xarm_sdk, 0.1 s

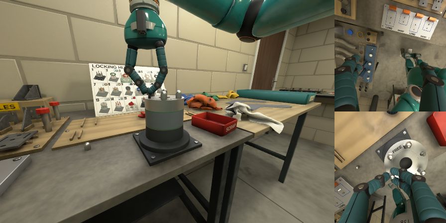R 415 -200 1006, 0 0 -100, -66 -75 0, 0, tips 0 -9 145, 12 8 147, -12 9 147. L 339 403 1263, 0 0 -100, 0 -100 0, 126, tips 0 75 145, 12 -74 147, -12 -74 147. Base. Head -40 15. Camera 175 -60 1019, 74 -62 -26, -64 -77 0
right.set_servo_cartesian([414.6, -200.3, 1005.6, -179.8, 0.0, -41.2])
right.set_gripper_position(2)
right.move_thumb(0.0, -8.9, 145.3)
right.move_index(11.5, 8.1, 146.5)
right.move_middle(-11.5, 8.8, 146.8)
left.set_servo_cartesian([339.0, 402.9, 1262.8, 180.0, -0.2, 0.0])
left.set_gripper_position(850)
left.move_thumb(0.0, 75.1, 145.4)
left.move_index(11.5, -74.0, 146.6)
left.move_middle(-11.5, -74.0, 146.5)
base.move(0.0, 0.0, 0.0)
head.move(-40.0, 15.0)

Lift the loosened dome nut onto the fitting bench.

right.set_servo_cartesian([414.6, -200.3, 1008.6, -179.8, 0.0, -41.2])
right.set_gripper_position(0)
right.move_thumb(0.0, 0.5, 140.9)
right.move_index(11.5, 0.8, 143.5)
right.move_middle(-11.5, 1.5, 144.4)
left.set_servo_cartesian([339.0, 402.8, 1262.9, 180.0, -0.2, 0.0])
base.move(0.0, -0.1, 0.0)
